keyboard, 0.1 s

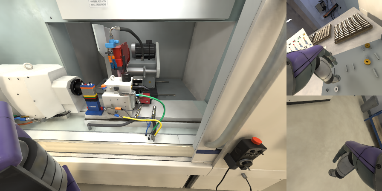R 330 817 -271, -32 88 -36, 90 39 16, 13, tips 14 27 125, 15 67 125, 6 43 74, -10 40 66. L -553 383 -142, 0 100 0, 96 0 29, 32, tips 14 -23 125, 24 -70 125, 7 -70 125, -10 -40 66. Base. Head 37 31. Camera 1457, 0 52 85, 100 0 0

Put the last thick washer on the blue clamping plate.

R> x1 L> d8 f10 s19 q2 x1
